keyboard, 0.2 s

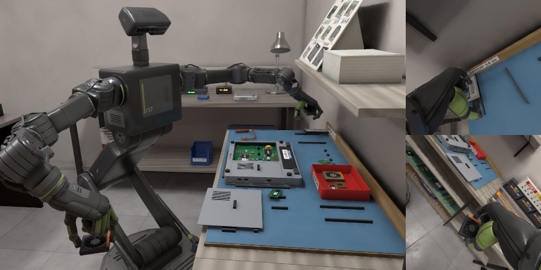R -238 410 587, -1 100 0, 98 0 21, 34, tips 15 14 124, 15 81 125, 6 45 63, -10 42 56, -22 42 51. L 450 401 1407, 0 100 0, -100 0 -2, 27, tips 16 -17 107, 17 -76 108, 6 -43 74, -10 -40 66, -21 -39 59. Base. Camera 485, -1 31 95, 100 3 0

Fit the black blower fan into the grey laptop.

R> d6 f1 w9 q1 x15
